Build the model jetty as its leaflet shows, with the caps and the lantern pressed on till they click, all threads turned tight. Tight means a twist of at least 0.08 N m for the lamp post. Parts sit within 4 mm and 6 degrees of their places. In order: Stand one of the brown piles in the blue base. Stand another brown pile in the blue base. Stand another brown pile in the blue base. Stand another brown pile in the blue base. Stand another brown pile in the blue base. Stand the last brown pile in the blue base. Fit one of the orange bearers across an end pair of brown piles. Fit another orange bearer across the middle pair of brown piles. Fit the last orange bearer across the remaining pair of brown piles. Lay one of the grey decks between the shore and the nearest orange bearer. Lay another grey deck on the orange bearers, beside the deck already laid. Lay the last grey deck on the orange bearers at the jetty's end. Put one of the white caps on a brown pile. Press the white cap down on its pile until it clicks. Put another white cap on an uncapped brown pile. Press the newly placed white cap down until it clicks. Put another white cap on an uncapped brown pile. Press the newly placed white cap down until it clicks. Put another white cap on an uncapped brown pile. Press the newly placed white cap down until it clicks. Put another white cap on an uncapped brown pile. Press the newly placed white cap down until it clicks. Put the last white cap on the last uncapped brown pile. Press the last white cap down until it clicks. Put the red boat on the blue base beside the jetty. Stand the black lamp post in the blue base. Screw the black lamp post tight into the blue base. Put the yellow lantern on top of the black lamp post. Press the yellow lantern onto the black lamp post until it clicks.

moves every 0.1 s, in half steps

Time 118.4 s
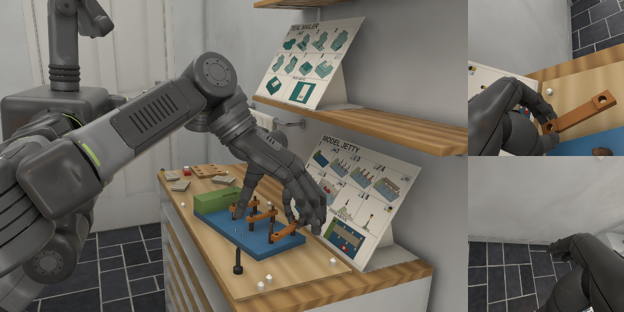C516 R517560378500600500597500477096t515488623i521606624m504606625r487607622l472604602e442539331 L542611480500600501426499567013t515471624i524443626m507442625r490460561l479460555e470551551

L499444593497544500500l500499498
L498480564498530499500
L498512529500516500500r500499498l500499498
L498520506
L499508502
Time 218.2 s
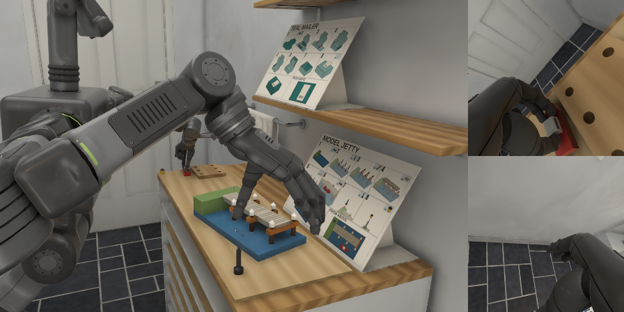C516 R517560378500600500597500477096t515488623i521606624m504606625r487607622l472604602e441539331 L445625644484599496527501404023t515474625i524435626m506436626r490460566l479461559e389546600

Lm500505500
Lt500496499i499505499m500501499
Lt501491498i499507498m500502498r500500499l500500499
L502494497499502502500t501486497i499509498m500504498r500500497l500500497
L502478494m500505498
L511462473500514500500t501487497m500506498r500500497
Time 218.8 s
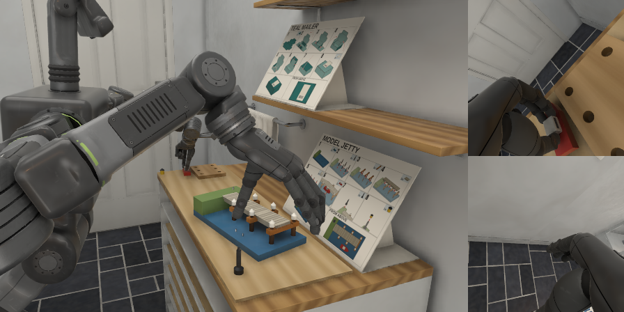C516 R517560379500600500597500477096t515488623i521606624m504606625r487607622l472604602e441539331 L445624644483598496526500403020t515472625i524437626m506437625r490460563l479461557e389546600

L525452438500532500500r500500497l501499498
L539454401500552500500t501491498i499505499m500505498l501499498
L547462382500560500500r500500497l501499498
L547472375500564500500t501490497r500499497l500500498
L549476373499566502500t501489497i499506498m499506498l500500498
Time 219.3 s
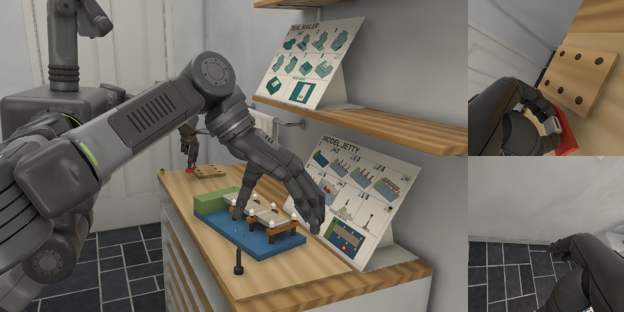C516 R517559378500600500597500476096t515488623i521606624m504606625r487607622l472604602e441539331 L454614622483599504485501401020t515472625i524437626m507437625r490460560l479460554e382543599

L550478371497566500500t501487497r500499497l500500498
L550478371497566500500l500499498
L549478373498566499500r500499498
L549476376500566500500l500499499
L549476373500568500500t500490497m500505498r500499499l500499499
